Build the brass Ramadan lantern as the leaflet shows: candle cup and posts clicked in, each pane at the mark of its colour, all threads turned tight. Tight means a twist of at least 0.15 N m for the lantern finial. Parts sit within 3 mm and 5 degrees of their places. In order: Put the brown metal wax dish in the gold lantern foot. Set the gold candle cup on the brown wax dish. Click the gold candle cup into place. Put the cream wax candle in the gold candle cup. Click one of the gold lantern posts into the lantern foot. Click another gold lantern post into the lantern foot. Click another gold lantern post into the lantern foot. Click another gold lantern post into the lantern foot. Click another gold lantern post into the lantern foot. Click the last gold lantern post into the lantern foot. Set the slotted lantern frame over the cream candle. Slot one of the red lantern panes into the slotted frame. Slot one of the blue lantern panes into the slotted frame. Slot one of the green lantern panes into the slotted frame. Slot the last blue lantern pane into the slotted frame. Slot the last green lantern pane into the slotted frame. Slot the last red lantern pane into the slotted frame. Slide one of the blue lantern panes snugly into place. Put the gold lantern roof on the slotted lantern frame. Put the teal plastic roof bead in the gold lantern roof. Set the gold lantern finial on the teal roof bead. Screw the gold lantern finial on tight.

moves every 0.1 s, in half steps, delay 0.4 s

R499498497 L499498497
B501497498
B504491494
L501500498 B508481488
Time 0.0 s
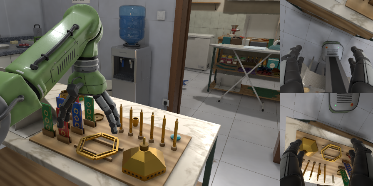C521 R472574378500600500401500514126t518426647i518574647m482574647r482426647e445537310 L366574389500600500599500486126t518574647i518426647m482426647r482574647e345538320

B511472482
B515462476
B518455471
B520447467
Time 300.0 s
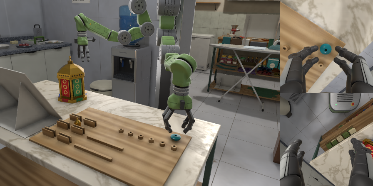C521 R405581625500600500542500409126t518426647i518574647m482574647r482426647e476545641 L544612440500600500600500503044t519530647i518470647m482470646r482530646e541552517

L501514503
hold
Lt500494500i500506500m500505500r500495500
Lt500488500i500511500m500511500r500489500
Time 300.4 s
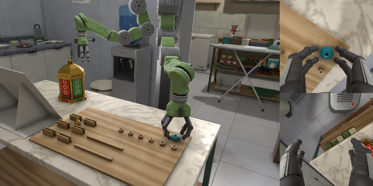C521 R405581625500600500542500409126t518426647i518574647m482574647r482426647e476545641 L544620440500600501600500503044t519530647i518470647m482470646r482530646e541554516

Lt500487500i500512500m500511500r500488500
Lt500492500i500512500m500511500r500489500
Lt500494500i500505500m500505500r500495500
Lt500498500m500502500r500498500
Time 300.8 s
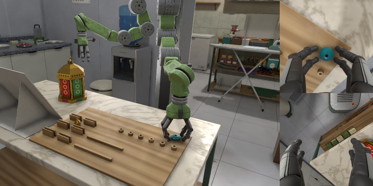C521 R405581626500600500542500409126t518426647i518574647m482574647r482426647e476545641 L544620440500600500600500503039t519527647i518472647m482473646r482527646e541554516

Lt500495498i500506498m500506498r500494498
Lt500491496i500513495m500512495r500487495
Lt500488495i500517493m500516493r500484493
Li500515494
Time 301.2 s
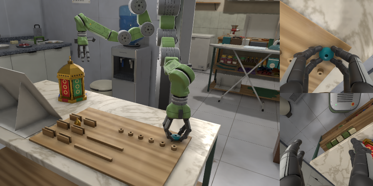C521 R405581625500600500542500409126t518426647i518574647m482574647r482426647e476545641 L544620439500600500600500503020t519518647i518482647m482482647r482518647e541554516

Lr500487495
Lm500513495
hold
hold
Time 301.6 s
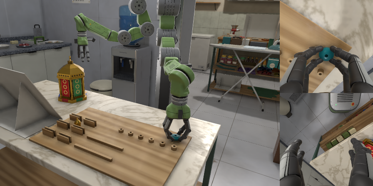C521 R405581625500600500542500409126t518426647i518574647m482574647r482426647e476545641 L544620439500600500600500503015t519515646i518485646m482485645r482515645e541554516

L490472509
L475444514
L452428523
L429432536
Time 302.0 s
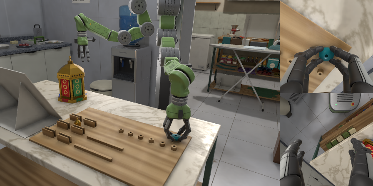C521 R405581625500600500542500409126t518426647i518574647m482574647r482426647e476545641 L544621439500600500600500503014t519515646i518485645m482485645r482514645e541554516

L414438543500502500500
L408446545
L407454548
L406458550
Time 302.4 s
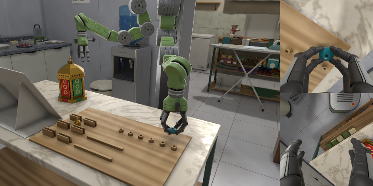C521 R405581625500600500542500409126t518426647i518574647m482574647r482426647e476545641 L537610443500600500600500503014t519515646i518485645m482485645r482514645e538552521

L405460552
L406462555503502503500
L408462556
L408460557502502501500
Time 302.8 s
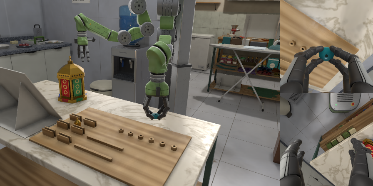C521 R405581625500600500542500409126t518426647i518574647m482574647r482426647e476545641 L518600452501600499600499502014t519515646i518485646m482485645r482514645e533551527

L409460558
L411460561
L414462562
L416462563
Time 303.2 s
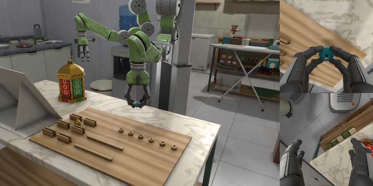C521 R405581625500600500542500409126t518426647i518574647m482574647r482426647e476545641 L498592462500600500600500501014t520515646i518485646m482485645r482515646e528548531

L415460565501502503500
L415460565
L419462566
L420462569502502501500
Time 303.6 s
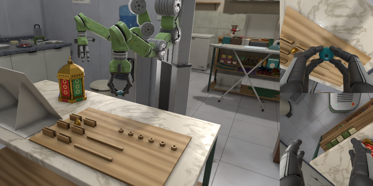C521 R405581625500600500542500409126t518426647i518574647m482574647r482426647e476545641 L480584475501600500600499501014t520515646i518485646m482485645r482515646e523545534

L419460571
L422462570
L426462571
L427462574t498490496i501514494m501513495r501487494
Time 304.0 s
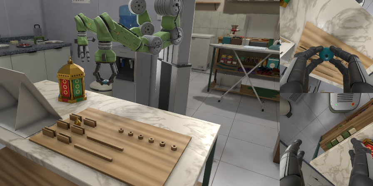C521 R405581625500600500542500409126t518426647i518574647m482574647r482426647e476545641 L462577488500600500600500500014t520515646i518485646m482485645r482515646e516540536

L426460576499502502500
L428462576i501514494m501513495r501486494
L429462579i501514495m501513496r501487495
L432462578502502501500i501514495m501513496r501487495
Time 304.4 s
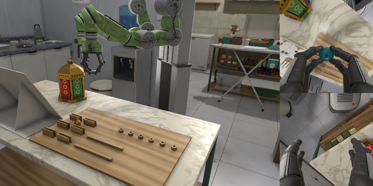C521 R405581626500600500542500409126t518426647i518574647m482574647r482426647e476545641 L445569503501600500600499500014t519515646i518485646m482485645r482515646e507533539

L431462580i501514494m501513495r501487495
L433464581
L434466583
L436468582501502503500i501514495m501513495r501487495
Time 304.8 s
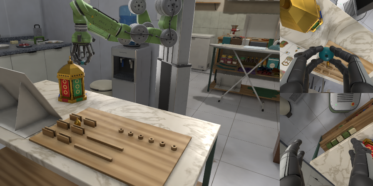C521 R405581626500600500542500409126t518426647i518574647m482574647r482426647e476545641 L430561519501600499600499499015t519515646i518485646m482485646r482515645e496525543

L442478578i501514495m501513495r501487495
L453490567i501514495m501513495r501487495
L472506543i501514495m501513495r501487495
L490520515i501514495m501513495r501487495
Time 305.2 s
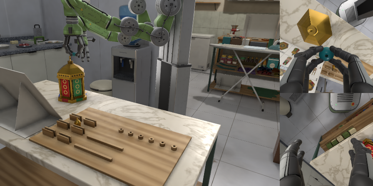C521 R405581626500600500542500409126t518426647i518574647m482574647r482426647e476545641 L415554536501600500600499498014t519515646i518485646m482485646r482515645e485518548

L500520500i501514494m501513495r501487495
L503512497i501514494m501513495r501487495
Li501514494m501513495r501487495
Li501514495m501513495r501487495e513470499
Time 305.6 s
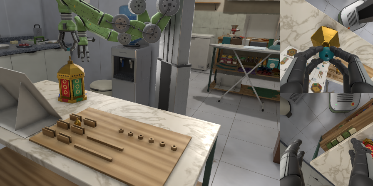C521 R404581626500600500542500409126t518426647i518574647m482574647r482426647e476545641 L406553548501600500600499497015t519515646i518485646m482485646r482515645e478519552

Li501514495m501513495r501487495
Li501514495m501513495r501487495
Li501514494m501513495r501487495
Li501514494m501513495r501487495
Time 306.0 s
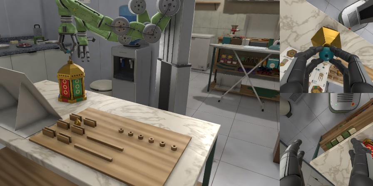C521 R405581626500600500542500409126t518426647i518574647m482574647r482426647e476545641 L406556548500600500600500497014t519515646i518485646m482485646r482515645e478521552

Li501514494m501513495r501487495
Li501514495m501513495r501487495
L505500498i501514495m501513495r501487495
Li501514495m501513495r501487495
Li501514494m501513495r501487495
Li501514494m501513495r501487495
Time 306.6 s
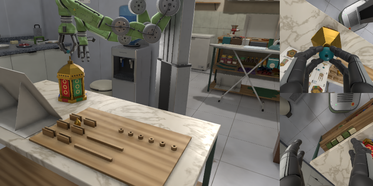C521 R405581626500600500542500409126t518426647i518574647m482574647r482426647e476545641 L406556548500600500600500497014t519515646i518485646m482485646r482515645e478521552

Li501514494m501513495r501487495
Lt499491496i501514494m501513494r501487495
L503500497i501514495m501513495r501487495
L504502495i501514495m501513495r501487495
L505506493i501514495m501513495r501487495
L504508495i501514494m501513495r501487495
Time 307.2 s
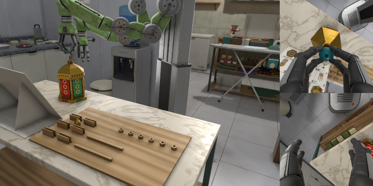C521 R405581626500600500542500409126t518426647i518574647m482574647r482426647e476545641 L406556548500600500600500497015t519515646i518485646m482485646r482515645e478521552

L505516498i501514494m501513495r501487495e501506498
L504522500i501514494m501513495r501487495e503506499
L504520502i501514495m502513495r501487495e501508498
L502510501i502514495m502513495r502487495e499506497
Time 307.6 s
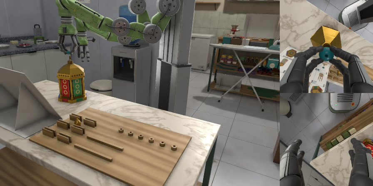C521 R405581626500600500542500409126t518426647i518574647m482574647r482426647e476545641 L406558547500600500600500497015t519515646i518485646m482485645r482515645e479522552

L503502499i502514495m502513495r502487495e496500498
Li502514494m502513495r502487495e497498497
Li502514494m502513495r502487495
L504506500i502514494m502513495r502487495
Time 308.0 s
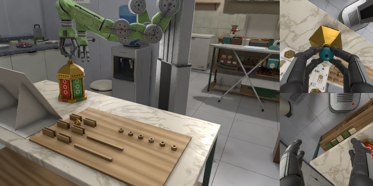C521 R405581626500600500542500409126t518426647i518574647m482574647r482426647e476545641 L406561547500600500600500497015t519515646i518485646m482485645r482515645e479524552

L504518500i502514495m502513495r502487495e501508498
L504524500i502514495m502513495r502487495e501508498
L503518499i502514495m502513495r502487495e499508497
L503512499t499495499i501507498m501507498r501493498e496508498
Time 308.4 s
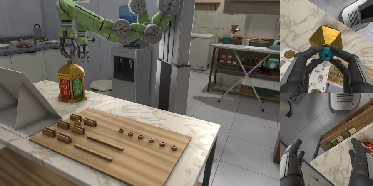C521 R405581626500600500542500409126t518426647i518574647m482574647r482426647e476545641 L406562547500600500600500497015t519515646i518485646m482485645r482515645e480524552

L502502501t500501500i500501500m500501500r500499500e496502498
Li500499500m500499500r500501500e496498498
Lt500501500i500499500m500498500r500501500
Lt500502500i500498500m500498500r500502500
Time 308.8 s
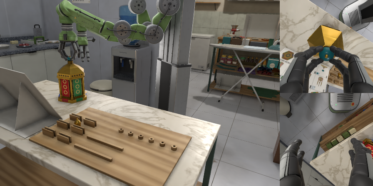C521 R405581626500600500542500409126t518426647i518574647m482574647r482426647e476545641 L406566547500600500600500497015t519516646i518485646m482485646r482515646e480526552

Lt500503500i500498500m500497500r500502500
L504486500t499510500i500490500m500490500r500509500
L504462500t499510500i500488500m500489500r500512500
L506450491500502500500t499503500i500495500m500495500r500505500
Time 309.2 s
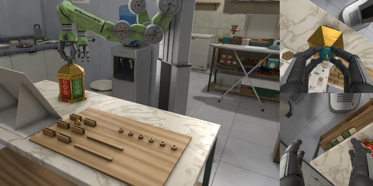C521 R405581626500600500542500409126t518426647i518574647m482574647r482426647e476545641 L406566547500600500600500497020t519518646i518482646m482483646r482518646e480525552

L510460476496504500500t500503500i500496500m500495500r500505500
L520484452491506501500
L529506428485510500500
L534522410482512501500
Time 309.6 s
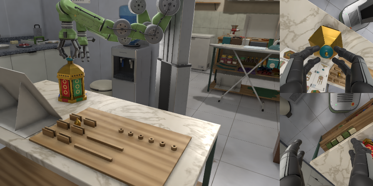C521 R405581626500600500542500409126t518426647i518574647m482574647r482426647e476545641 L407560547500600500600500496039t518527646i518473646m482474646r482527646e480521552

L535532404480514502500
L535536402480514502500
L535538404480514502500
L536538407480514502500
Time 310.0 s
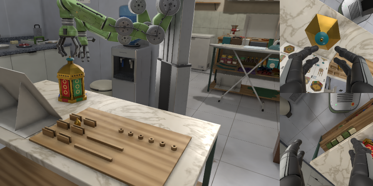C521 R405581626500600500542500409126t518426647i518574647m482574647r482426647e476545641 L411560533499600491599500490042t519529646i518471647m482471646r482529646e485522549

L536540407479514504500
L536540407479512504500
L536540407479512504500
L534538406478514506500
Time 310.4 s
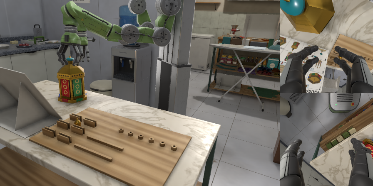C521 R405581626500600500542500409126t518426647i518574647m482574647r482426647e476545641 L418568513495597478598500480042t519529646i518471647m482471646r482530646e492532544

L534540406480514507500
L536542407480514507500
L536542407479514509500
L535544408479514509500
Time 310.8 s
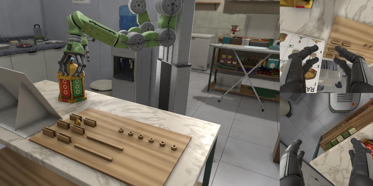C521 R405581626500600500542500409126t518426647i518574647m482574647r482426647e476545641 L425576493489593465595500470042t519529646i518471647m482471646r482530646e500542541

L534548410481512510500
L530556415482512508500
L530566421484512508500
L522564440486510507500
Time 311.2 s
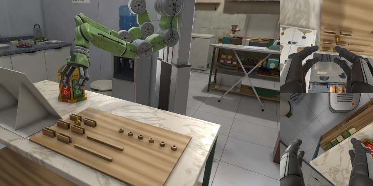C521 R405581626500600500542500409126t518426647i518574647m482574647r482426647e476545641 L431585473480587454592500461042t519529646i518471647m482471646r482530646e509551538

L512554470
L506538491497502503500
L502524501
L502512501
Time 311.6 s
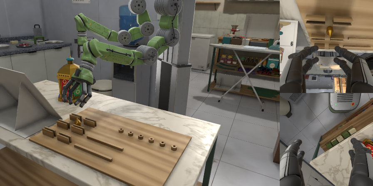C521 R405581625500600500542500409126t518426647i518574647m482574647r482426647e476545641 L437598456472580447588500453042t519529646i518471647m482471646r482530646e515557536

hold
hold
hold
hold
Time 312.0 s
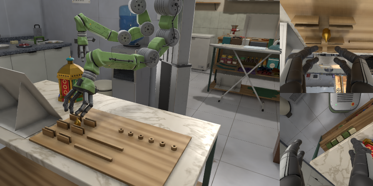C521 R405581626500600500542500409126t518426647i518574647m482574647r482426647e476545641 L437604455471579446588500453042t519529646i518471647m482471646r482530646e516559537

L501498503
L498498504
hold
Le501466503
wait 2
L504510502
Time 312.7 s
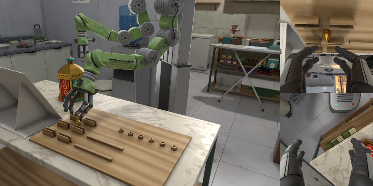C521 R405581626500600500542500409126t518426647i518574647m482574647r482426647e476545641 L437604455471579446588500453042t519529646i518471647m482471646r482530646e516559537

L503522503
L503538503
L502544501
L504542502
L502532501
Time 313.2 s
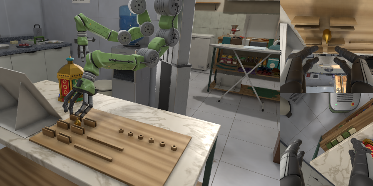C521 R405581626500600500542500409126t518426647i518574647m482574647r482426647e476545641 L437606455471579446588500453042t519529646i518471647m482471646r482530646e516560537

L501516503
L501504503
hold
Lt500498500i500503500m500502500r500498500
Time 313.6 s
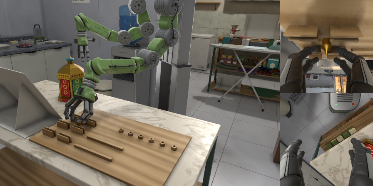C521 R405581625500600500542500409126t518426647i518574647m482574647r482426647e476545641 L437615455471579446588500453042t519529646i518471647m482471646r482530646e516562537

Lt500492500i500508500m500508500r500492500
Lt500489500i500512500m500511500r500489500
Lt500490500i500510500m500511500r500489500
Lt500498499i500505499m500504499r500496499
Lt500494497i500511496m500508497r500492497
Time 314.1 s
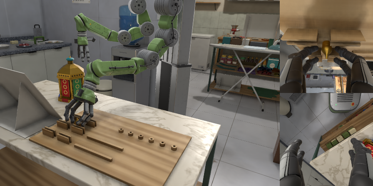C521 R405581626500600500542500409126t518426647i518574647m482574647r482426647e476545641 L437615455471579446588500453040t519528646i518472647m482472646r482529646e516562537

Lt500489495i500519492m500513494r500486494
Lt500488495m500513494r500487494
Lt500485495i500520493m500511496r500489496
Lm500505499
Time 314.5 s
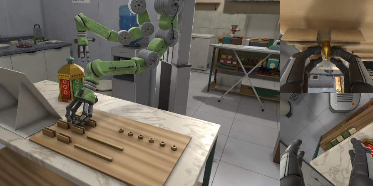C521 R405581626500600500542500409126t518426647i518574647m482574647r482426647e476545641 L437615455471579446588500453026t519521647i518479647m482482646r482518646e516562537

Li500520493
L502498501i500521492
hold
L502492501
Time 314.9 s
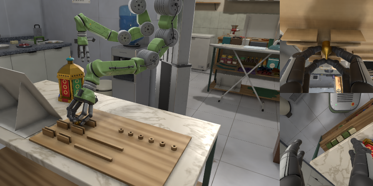C521 R405581625500600500542500409126t518426647i518574647m482574647r482426647e476545641 L437616455471579446588500453023t519520646i518480646m482494641r482506641e516562537

L500466506
L497436514
L491416533
L486410550
L479414567500502500500
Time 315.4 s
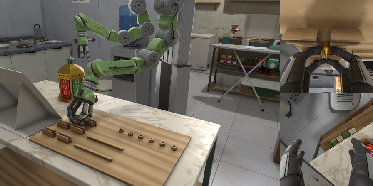C521 R405581625500600500542500409126t518426647i518574647m482574647r482426647e476545641 L437613456471579446588500453023t519519646i518480646m482493642r482506642e516561537

L475422576
L472430584
L471434587500502500500
L469438591
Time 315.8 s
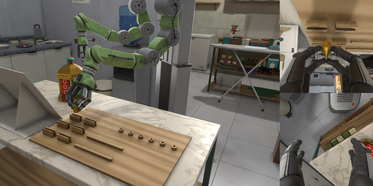C521 R405581626500600500542500409126t518426647i518574647m482574647r482426647e476545641 L434596465470579446588501452023t519519646i518480646m482493642r482506642e516559540

L469442591
L469442593501502498500
L469442593
Re498502499 L469442593e474468522
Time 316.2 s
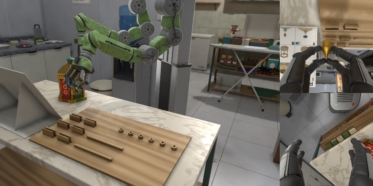C521 R405581626500600500542500409126t518426647i518574647m482574647r482426647e476545641 L428582483469578446587500451023t519519646i518480646m482493642r482506642e515556545

L469444591500502500500
L471442592
L471444592502502501500
L469442591502502501500
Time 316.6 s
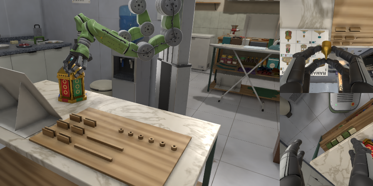C521 R405581626500600500542500409126t518426647i518574647m482574647r482426647e476545641 L421571502469578446587500450023t519519646i518480646m482493642r482506642e510551550

L469444593
L469444593500502500500
L471450592
L475460583
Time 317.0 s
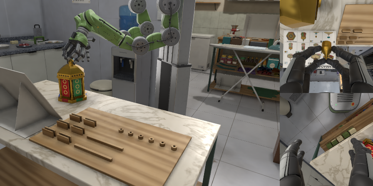C521 R405581626500600500542500409126t518426647i518574647m482574647r482426647e476545641 L414559521468578447586500449023t519519646i518480646m482493642r482506642e503545555

L478474571502502501500
L487496542
L498516516
L502518501
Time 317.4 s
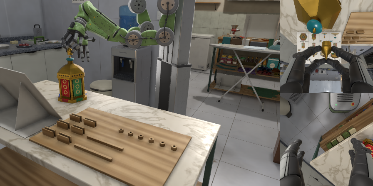C521 R405581626500600500542500409126t518426647i518574647m482574647r482426647e476545641 L407549540468578447585500448023t519519646i518480646m482493642r482506642e495537563

L503510499
L504504500
hold
hold
